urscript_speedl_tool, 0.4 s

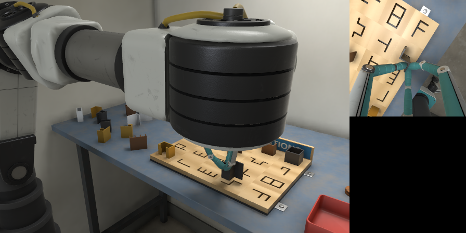R 114 346 589, 6 100 0, -68 4 -73, 0, tips 0 -8 199, 4 4 199, -5 4 199. Base. Camera 1217, -1 35 94, 100 2 0

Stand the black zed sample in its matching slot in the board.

speedl(in_tool([0.000, 0.001, 0.021, 0.00, 0.00, 0.00]), a=5)
rq_move(255)
set_thumb([0.000, 0.000, 0.000])
set_index([0.000, 0.000, 0.000])
set_middle([0.000, 0.000, 0.000])
set_base([0.000, 0.000, 0.000])
